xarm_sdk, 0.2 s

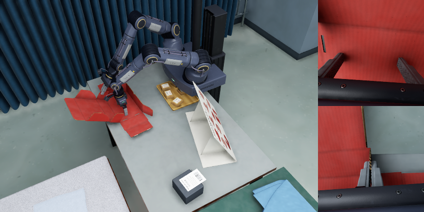R 638 -92 857, 61 5 -79, 8 -100 -1, 2. L 558 53 795, -1 0 -100, 8 -100 0, 109. Base. Camera 827 1350 2132, -26 -64 -72, -90 43 -6
right.set_servo_cartesian([638.2, -92.1, 857.2, -179.6, -37.7, 4.3])
right.set_gripper_position(17)
left.set_servo_cartesian([557.7, 52.6, 794.8, -180.0, 0.5, 4.4])
left.set_gripper_position(844)
base.move(0.0, 0.0, 0.0)

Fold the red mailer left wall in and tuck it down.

right.set_servo_cartesian([617.2, -94.1, 853.2, -180.2, -38.2, 4.7])
right.set_gripper_position(0)
left.set_servo_cartesian([560.4, 54.3, 779.8, -179.1, 0.0, 4.9])
left.set_gripper_position(846)
base.move(-0.1, 0.0, 0.0)
